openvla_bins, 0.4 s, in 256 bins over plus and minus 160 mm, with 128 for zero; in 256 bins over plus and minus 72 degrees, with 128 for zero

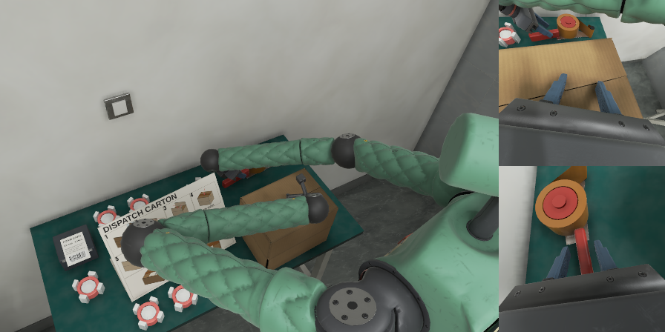R -43 24 1726, 47 21 86, 62 61 -49, 46. L 168 106 1438, -12 -10 99, 99 -6 12, 55. Base. Camera 1375, 5 -65 -75

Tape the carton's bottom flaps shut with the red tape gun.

130 140 146 128 128 128 14 128 128 128 128 128 128 127 128 128 128
